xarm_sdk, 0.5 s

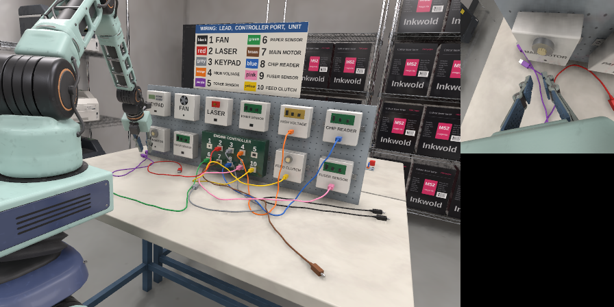R 629 348 66, 52 26 -81, 45 -89 0, 26. Base. Camera -257 -544 369, 85 46 -24, 49 -87 7
arm.set_servo_cartesian([629.1, 348.4, 65.9, 179.9, -35.7, 26.9])
arm.set_gripper_position(161)
base.move(0.0, 0.0, 0.0)

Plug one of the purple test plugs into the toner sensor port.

arm.set_servo_cartesian([644.8, 355.2, 45.4, 179.9, -35.7, 26.9])
base.move(0.2, 0.0, 0.0)
